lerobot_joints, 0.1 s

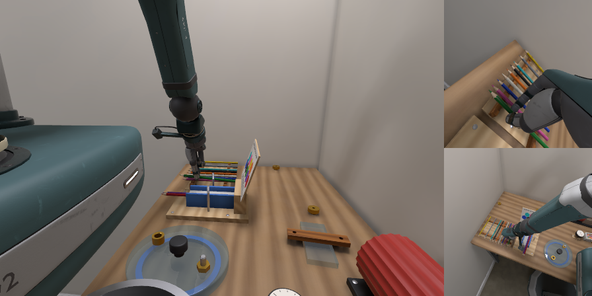R joints -79 46 109 -7 -9, 151 539 930, 8 -9 -99, 5 99 -9, 0, tips 15 37 124, 16 57 125, 6 44 71. Torso joints 761. Base. Camera 256 -100 1184, -4 97 -25, 100 5 0
{"j1.pos": -79.5, "j2.pos": 45.9, "j3.pos": 109.3, "j4.pos": -7.4, "j5.pos": -9.4, "grip.pos": 0, "thumb_x.pos": 15.0, "thumb_y.pos": 37.1, "thumb_z.pos": 124.3, "index_x.pos": 15.9, "index_y.pos": 56.6, "index_z.pos": 125.5, "middle_x.pos": 6.3, "middle_y.pos": 43.8, "middle_z.pos": 70.8, "t1.pos": 761.4, "forward.pos": 0.0, "left.pos": 0.0, "turn_left.pos": 0.0}

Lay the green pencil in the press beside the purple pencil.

{"j1.pos": -79.6, "j2.pos": 41.9, "j3.pos": 107.4, "j4.pos": 3.5, "j5.pos": -9.0, "grip.pos": 0, "thumb_x.pos": 15.1, "thumb_y.pos": 39.7, "thumb_z.pos": 123.6, "index_x.pos": 15.9, "index_y.pos": 54.1, "index_z.pos": 124.7, "middle_x.pos": 6.3, "middle_y.pos": 43.7, "middle_z.pos": 70.9, "t1.pos": 761.4, "forward.pos": -0.1, "left.pos": 0.0, "turn_left.pos": 0.0}
